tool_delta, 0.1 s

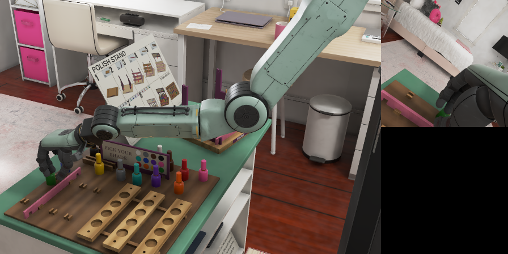R -361 719 1031, -22 97 11, -88 -25 41, 15, tips 19 39 149, 31 73 150, 9 73 150, -13 48 79. Base. Camera 803, 1 48 88, 100 -2 0

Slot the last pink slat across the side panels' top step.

R506501517499501500500t500500500i500500500m500499500r500500500 B500500500
